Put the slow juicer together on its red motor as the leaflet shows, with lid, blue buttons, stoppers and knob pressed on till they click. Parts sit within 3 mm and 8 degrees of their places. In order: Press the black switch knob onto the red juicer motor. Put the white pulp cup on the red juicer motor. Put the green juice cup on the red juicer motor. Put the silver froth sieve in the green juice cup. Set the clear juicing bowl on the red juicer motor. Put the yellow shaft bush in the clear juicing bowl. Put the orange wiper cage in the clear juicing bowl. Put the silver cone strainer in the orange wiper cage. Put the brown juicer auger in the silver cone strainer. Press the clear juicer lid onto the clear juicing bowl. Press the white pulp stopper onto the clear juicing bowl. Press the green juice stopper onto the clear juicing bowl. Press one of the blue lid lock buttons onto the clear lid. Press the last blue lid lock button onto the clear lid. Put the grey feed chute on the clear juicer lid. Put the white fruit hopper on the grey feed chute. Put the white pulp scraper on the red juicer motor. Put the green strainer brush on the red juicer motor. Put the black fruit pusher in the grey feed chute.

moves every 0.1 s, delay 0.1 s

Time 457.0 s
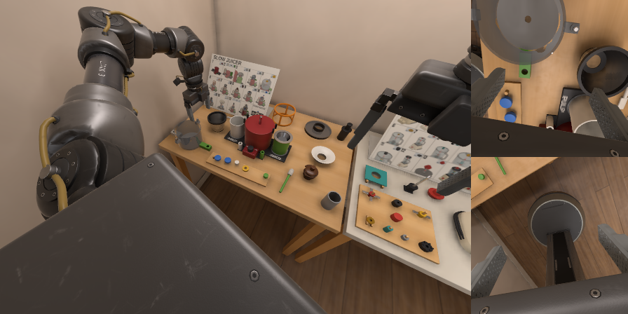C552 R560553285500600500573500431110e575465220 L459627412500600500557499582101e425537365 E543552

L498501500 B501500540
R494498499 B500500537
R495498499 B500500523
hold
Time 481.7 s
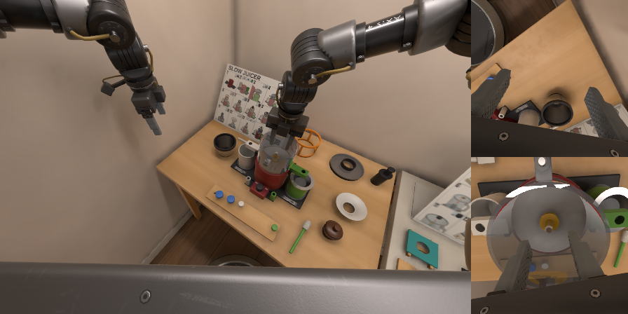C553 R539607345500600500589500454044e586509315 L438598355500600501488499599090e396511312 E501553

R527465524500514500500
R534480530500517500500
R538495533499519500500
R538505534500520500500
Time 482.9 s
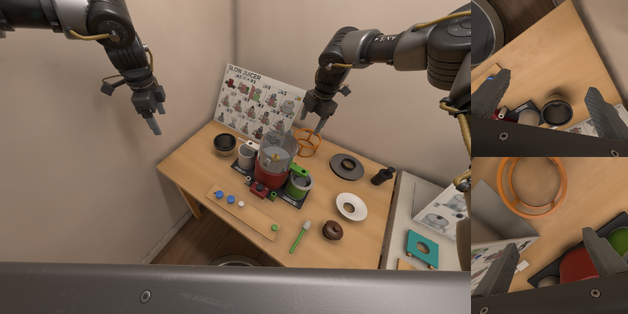C553 R577625378500600499538500408076e591532321 L437598355500600501488499599090e396511312 E501553

R521541519501511500500
R516534516501509500500
R512524512501506499500
R507515507501504499500
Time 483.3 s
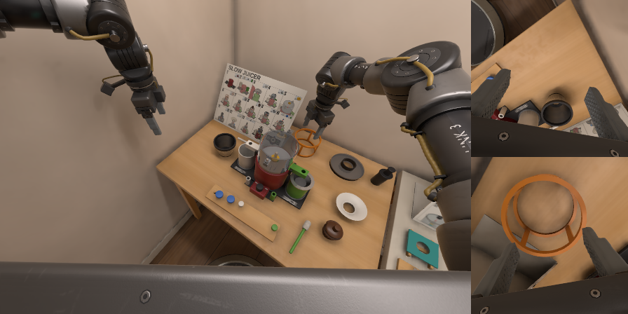C553 R585639385500600500525500403076e586547324 L437598355500600501488499599090e396511312 E501553

R503507504
hold
R500500500500500500500
hold
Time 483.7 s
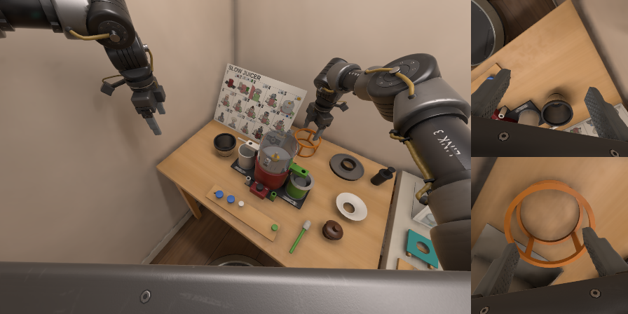C553 R586641386500600500524500403076e585549325 L437598355500600501488499599090e396511312 E501553

hold
R500509500
R501518500
R501521499
R501518500
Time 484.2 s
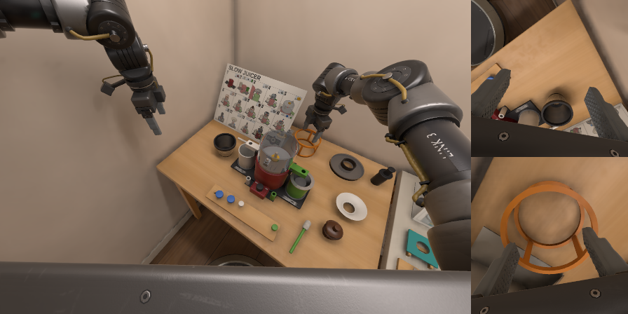C553 R586647386500600500524500403076e584553325 L437598355500600501488499599090e396511312 E501553

R500515500
R499512499500500500520
R499507500
R500504500
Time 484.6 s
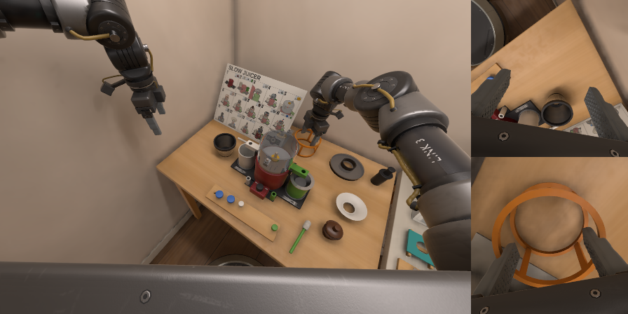C553 R586652386500600500524500403084e582558325 L437598355500600501488499599090e396511312 E501553

hold
R501501500
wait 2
R500482499
R499462497
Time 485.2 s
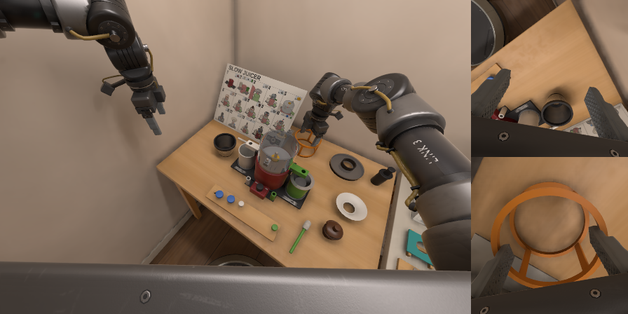C553 R586652386500600500524500403090e583556325 L438598355500600501488499599090e396511312 E501553

R495445494
R492443486
R489442482
R487444479500500501500
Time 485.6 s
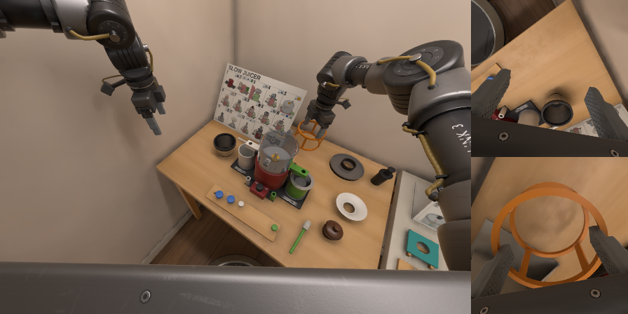C553 R584631382500600500524500403090e592535322 L437598355500600500488500599090e396511312 E501553

R487446478
R488446478499500501500
R486445477
R482446476
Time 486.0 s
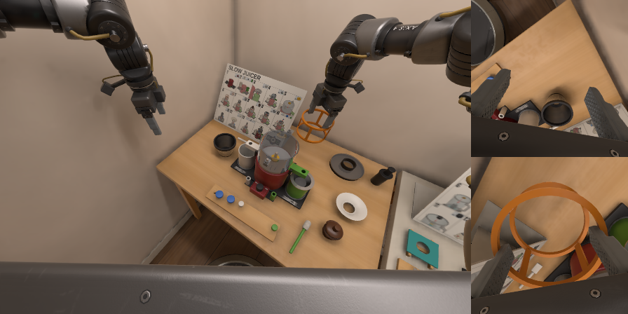C553 R579608374499600501524501403090e598518315 L437598355500600500488500599090e396511312 E501553

R476452473
R470460471
R462471469
R455482468
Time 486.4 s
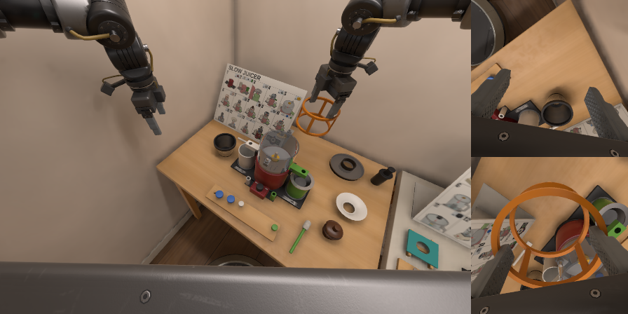C553 R568590363499600501524501403090e599506309 L437598355500600500488500599090e396511312 E501553

R451493467
R449499468e482490501
R453504471e478490502
R459507475e478494504
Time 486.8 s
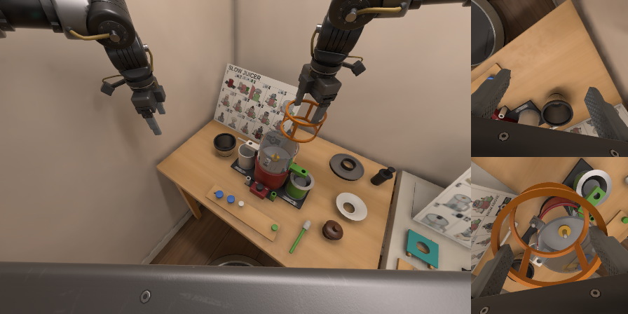C553 R549587350499600501524501403090e593502309 L437597355500600500488500599090e396511312 E501553

R471511482499500500500e484502507
R481513489
R492509495
hold
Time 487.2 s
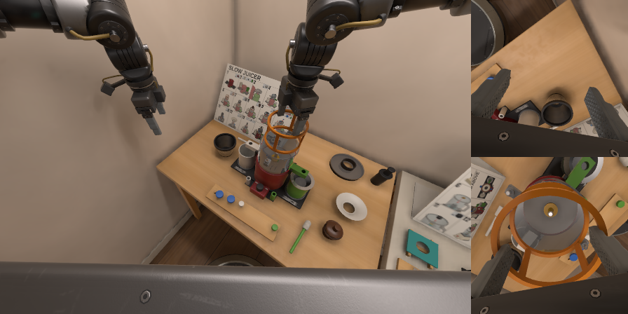C553 R538592344500600500524500403090e588503311 L438598355500600501488499599090e396511312 E501553

hold
hold
hold
hold
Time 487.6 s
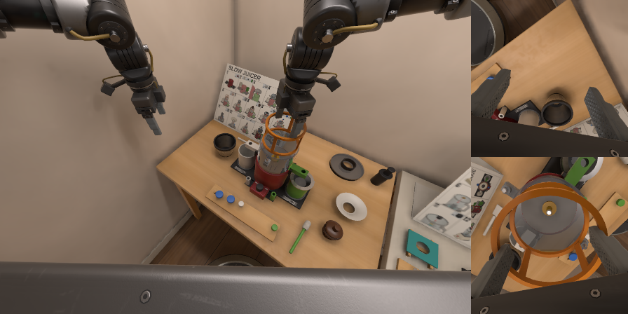C553 R538592343500600500524500403090e588503311 L437598355500600501488499599090e396511312 E501553

R499504500
R499508500
R499511500
R500512500501500499500
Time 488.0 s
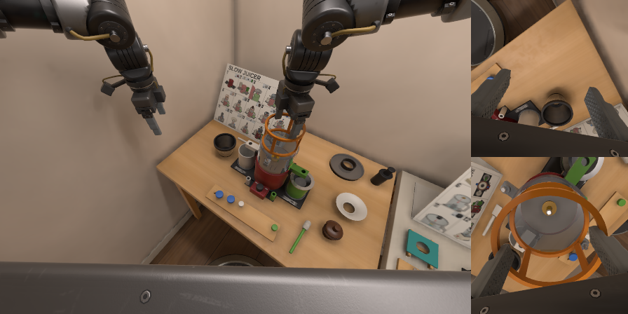C553 R538594343500600500524500403090e588505312 L437598355500600501488500599090e396511312 E501553

R500515500
R500517500500500500500
R500520500
R501520500
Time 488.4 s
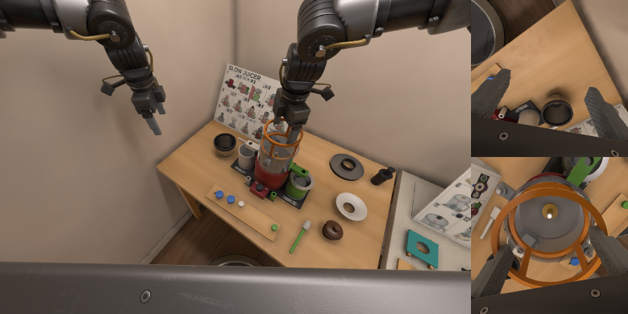C553 R537601344500600500524500403090e588509315 L438598355500600501488499599090e396511312 E501553

R501521500
R500520500
R500520499
R500519499
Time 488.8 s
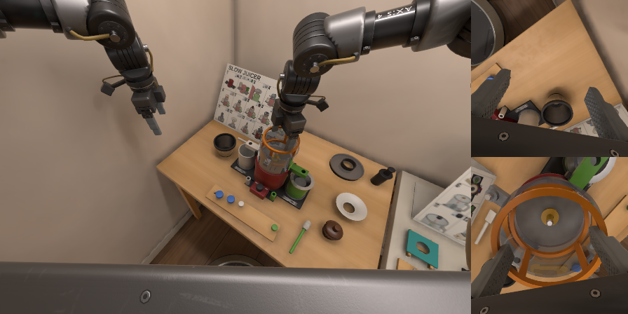C553 R538609344500600500524500403090e587515317 L437598355500600501488499599090e396511312 E501553

R500519500
R500516500
R500510500
hold
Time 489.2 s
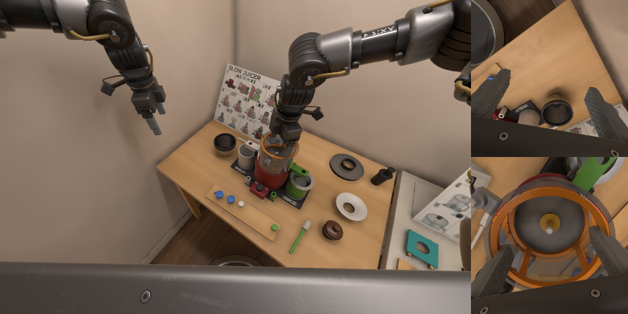C553 R538617343500600500524500403090e587519319 L437598355500600500488500599090e396511312 E501553

hold
R500501500500500500490
R500501500500500500490
R500501500500500500490
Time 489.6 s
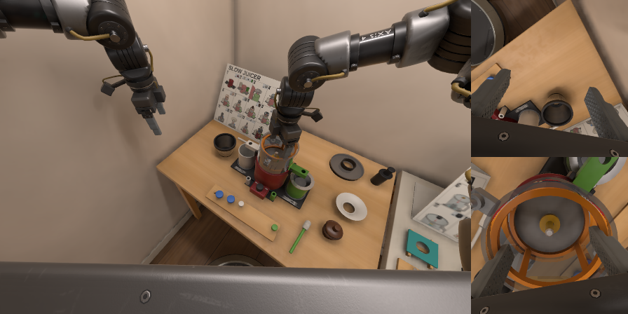C553 R538617344500600500524500403087e587520319 L437598355500600501488499599090e396511312 E501553

R500500500500500500496
hold
hold
hold
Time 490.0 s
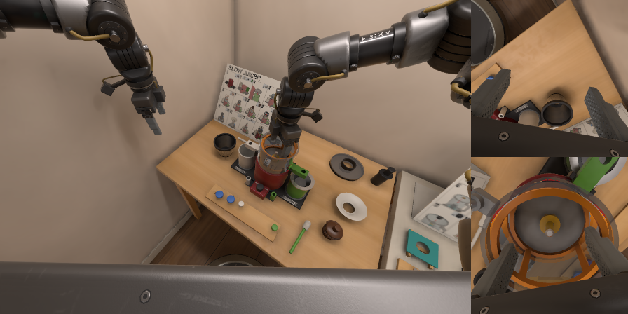C553 R538617344500600500524500403076e587520319 L437598355500600500488500599090e396511312 E501553

hold
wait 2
R500484500
R501469500
R505460505
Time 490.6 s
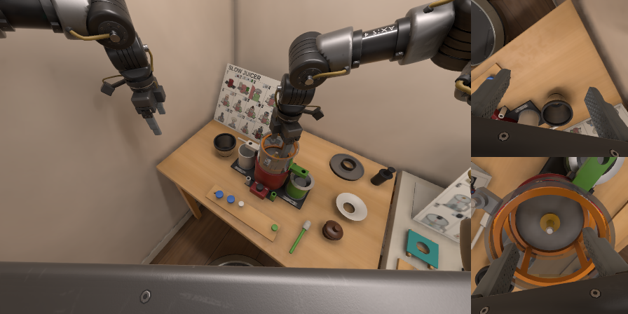C553 R538611344500600500524500403076e587516317 L437598355500600500488500599090e396511312 E501553

R511461510e505473486
R517470516e506480488
R520481518
R518492517
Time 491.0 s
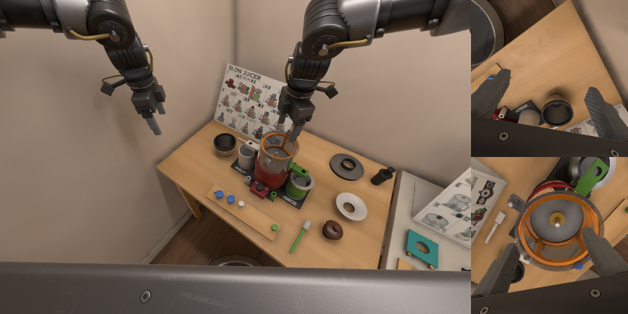C553 R544598349500600500524500403076e590508313 L438597355500600501488499599090e396511312 E501553

R513497513
R507500506
hold
hold
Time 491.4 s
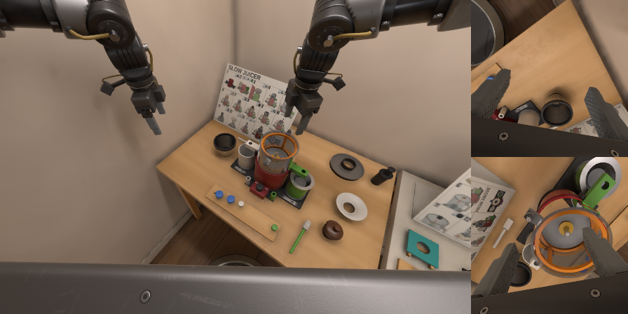C553 R547597353500600500524500403076e591508313 L437597355500600501488500599090e396511312 E501553

R500500500
hold
B500500496
B500500483
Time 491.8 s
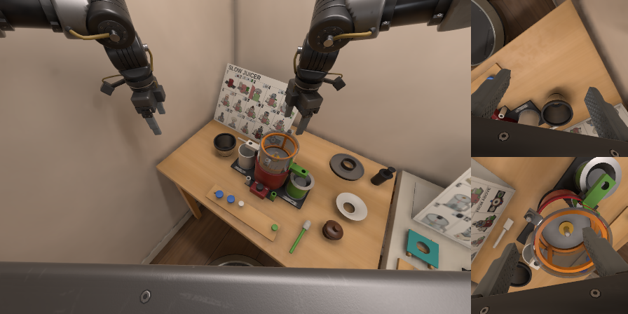C553 R547597353500600500524500403076e591508313 L438597355500600501488500599090e396511312 E501553

B500500465
R503500499 L503499500 B500500449
B500500439
B500500434
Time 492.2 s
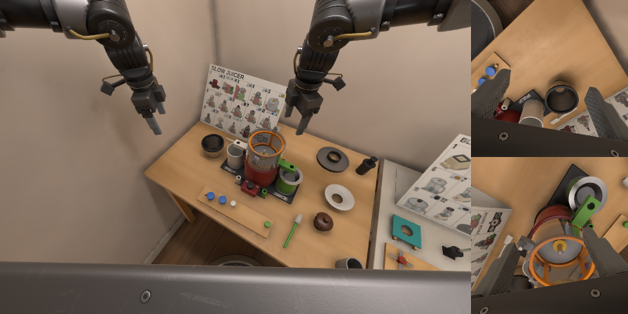C553 R548597352500600500524500403076e591507312 L438597355500600500488500599090e396511312 E501553

R501500499 L501500500 B500500436
B500500445
B500500459
R498499500 L498500499 B500500477
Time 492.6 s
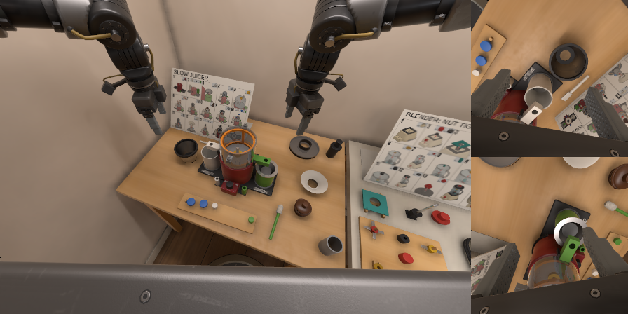C553 R548598352500600500524500403076e591508312 L438597355500600500488500599090e396511312 E501553

hold
R497499501 L496500499
hold
R499500500 L499500500
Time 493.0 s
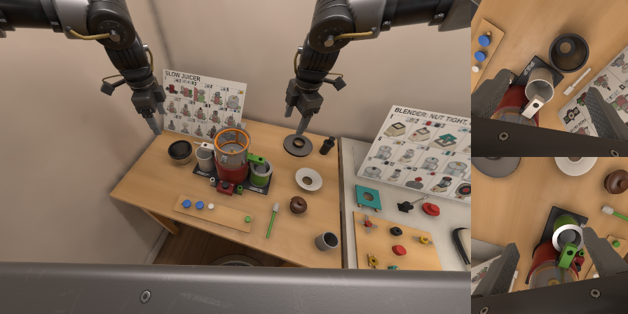C553 R547597353500600500524500403076e591508313 L437597355500600500488500599090e396511312 E501553

hold
hold
hold
hold
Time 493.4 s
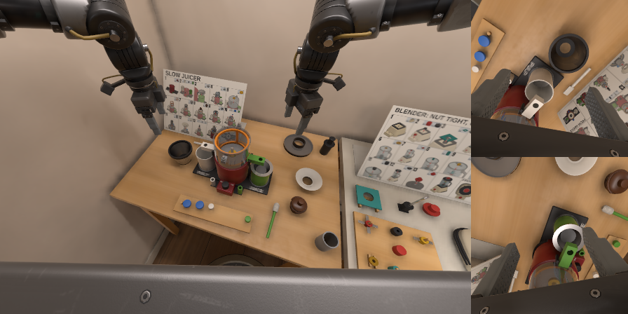C553 R547598353500600500524500403076e590508313 L437597355500600501488499599090e396511312 E501553

hold
L500517505500499500470
L501536511500498500500
L501550516500498500500
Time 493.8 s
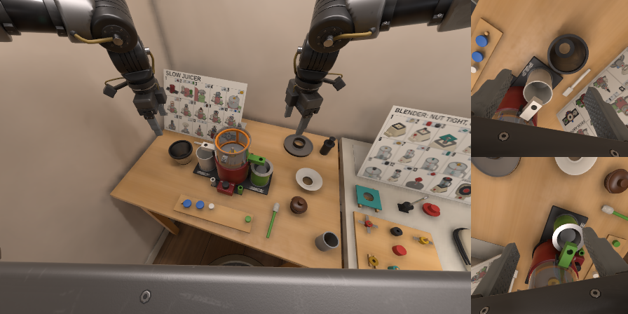C553 R547597353500600500524500403076e591508313 L437604357500600500486500599073e397516315 E501553

L500554518500497500500
L499556518500497500500e512536517
L500555517500497500500e515536516
L501548515e512533512
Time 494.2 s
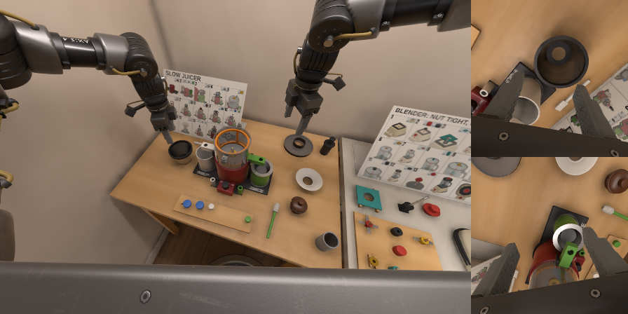C553 R547598353500600500524500403076e591508313 L438627364500600499483501598060e402530322 E501553

L501540513501498500500e510529509
L500529510e508520506
L500520506
L500509503
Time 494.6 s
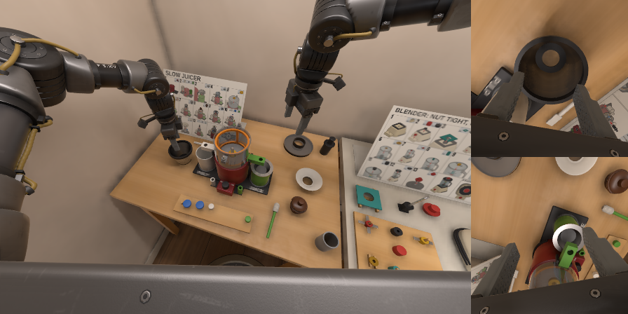C553 R547597353500600500524500403076e591508312 L438640368500600500481500598060e406540325 E501553

L500502501500499500500
hold
hold
hold
L500511500
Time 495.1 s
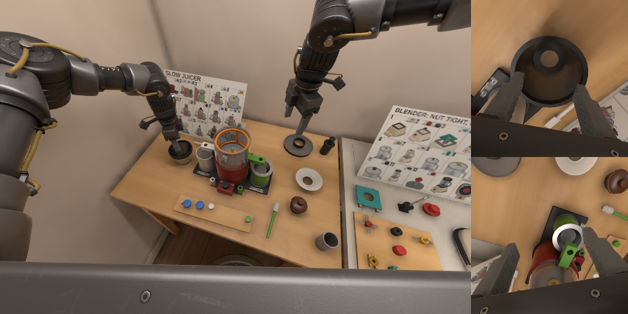C553 R547597353500600500524500403076e591508313 L438641369500600500480500598060e407540325 E501553

L501520500
L501523499
L501517500501500500520e497518501
L501511500
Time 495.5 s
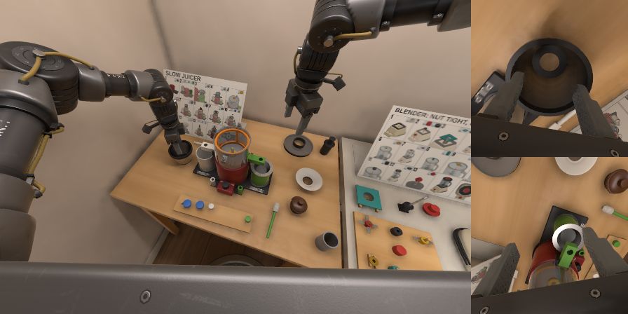C553 R547598353500600500524500403076e591507313 L438648368500600500480500598060e407547326 E501553

L500505500
hold
hold
hold
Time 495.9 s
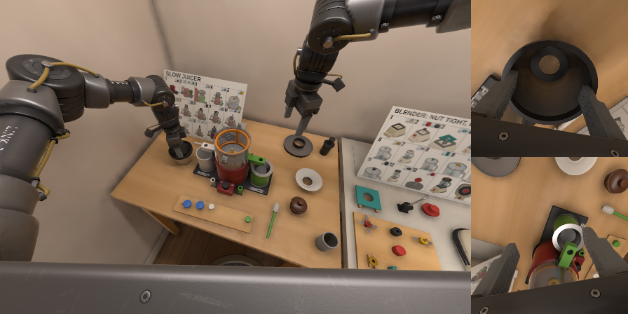C553 R547598353500600500524500403076e591508313 L438650369500600500480500598074e407549326 E501553

hold
L502482499
L504463498
L511448496
L517448493
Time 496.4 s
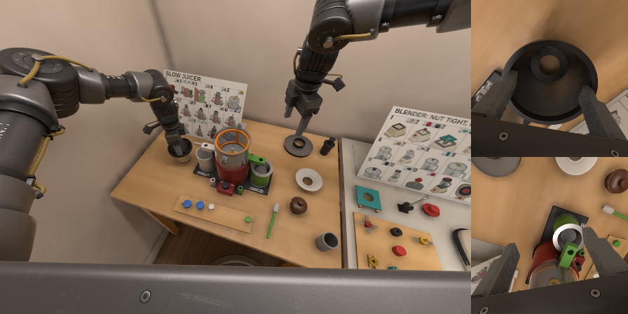C553 R547598353500600500524500403076e591508313 L439641368500600500480499598074e406541324 E501553

L524447492
L527449491e511465496
L528450490
L528450490e518462494
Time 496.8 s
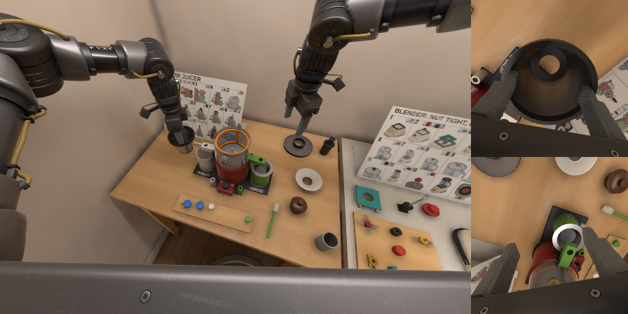C553 R547598353500600500524500403076e591508313 L449620365500600501480499598074e409527323 E501553

L529449490e521459492
L529450490e522461491
L532454489e526463490
L537459488e529467490
